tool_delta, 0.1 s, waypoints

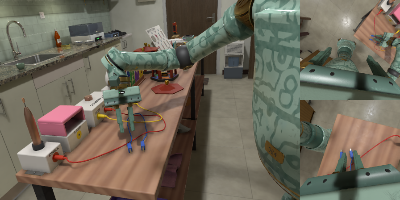R -100 328 602, 10 88 -46, -97 -2 -24, 21. L -21 -31 373, 0 100 0, -14 0 99, 110. Base. Camera 406, -3 37 93, 100 9 0

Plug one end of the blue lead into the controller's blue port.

R498496506487501493500 L500501500500500500500 B500500500
